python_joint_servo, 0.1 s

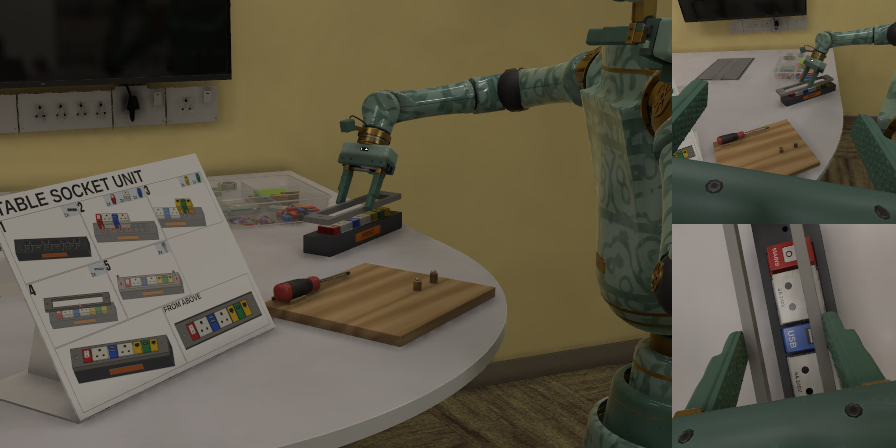R joints 73 70 -67 85 -96 74 -71, 562 -395 88, 28 43 -86, 85 -53 0, 57. L joints 33 46 79 140 -77 117 -42, 221 306 445, 53 -85 -7, -82 -48 -30, 110. Torso joints 230. Base. Camera 608 1715 545, 0 -97 -23, -100 0 0
right.servo_j([1.278, 1.223, -1.175, 1.489, -1.678, 1.283, -1.248])
right.gripper.move(0.057)
left.servo_j([0.580, 0.811, 1.378, 2.439, -1.340, 2.041, -0.736])
left.gripper.move(0.110)
torso.move(0.230)
base.move(0.000, 0.000, 0.000)

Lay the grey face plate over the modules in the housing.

right.servo_j([1.268, 1.227, -1.171, 1.404, -1.647, 1.305, -1.350])
right.gripper.move(0.047)
left.servo_j([0.580, 0.810, 1.378, 2.439, -1.341, 2.042, -0.737])
